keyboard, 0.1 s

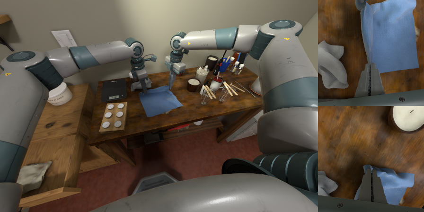R 79 458 565, -8 100 -2, 56 3 -83, 2. L -89 459 503, 9 100 2, 38 -1 -92, 2. Base. Head -14 50. Camera 676, 0 77 63, 100 0 0

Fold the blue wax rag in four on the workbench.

R> d4 r1 s8 x2 L> d3 r2 s10 x2
